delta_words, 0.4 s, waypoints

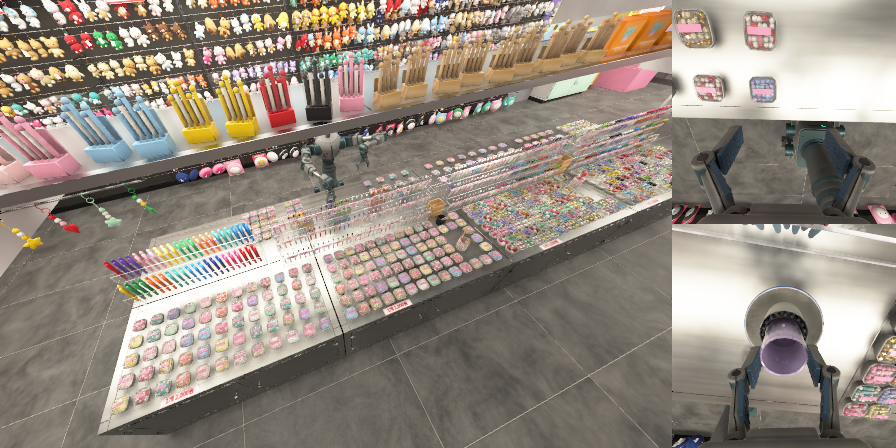R -129 1332 1524, 0 100 2, -86 1 -50, 55. L 187 1258 1913, 0 100 0, -94 0 -33, 96. Base. Camera 1488, -5 73 68, 100 6 0

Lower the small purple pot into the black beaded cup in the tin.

R down 24 tipaway 0 close 5 L right 0 tipaway 0 B500500500
